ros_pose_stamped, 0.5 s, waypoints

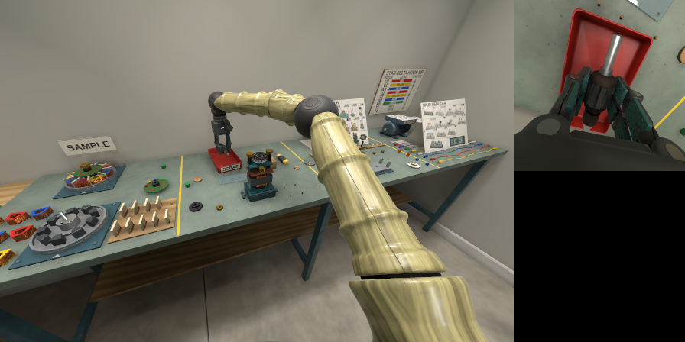R 969 -74 89, -1 0 -100, -20 98 0, 36. Base. Head -15 33. Camera 137 -24 479, 81 -22 -55, -27 -96 0
pose: {position: {x: 0.9692, y: -0.0738, z: 0.0889}, orientation: {x: 0.102, y: -0.995, z: -0.002, w: 0.005}}
gripper: {position: 0.0364}
base: {forward: 0.0000, left: 0.0000, turn_left: 0.000}
head: {pan: -0.270, tilt: 0.575}

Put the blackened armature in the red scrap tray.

pose: {position: {x: 0.9755, y: -0.0741, z: 0.0768}, orientation: {x: 0.089, y: -0.996, z: 0.000, w: -0.001}}
gripper: {position: 0.0265}
head: {pan: -0.272, tilt: 0.575}
